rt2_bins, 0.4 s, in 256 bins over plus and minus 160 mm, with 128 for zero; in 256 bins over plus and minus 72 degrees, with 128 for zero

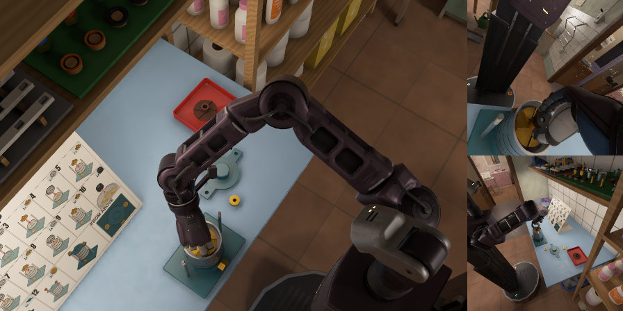R 393 65 163, 0 0 -100, -84 54 0, 30, tips 13 18 105, 20 60 105, 5 61 106, -9 34 55, -18 33 50. Base. Camera 160 277 1305, 24 -33 -91, -81 -59 1

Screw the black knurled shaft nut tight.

0 128 128 128 128 128 128 196 128 132 128 128 124 128 128 123 127 128 128 128 128 128 128 128 128 128
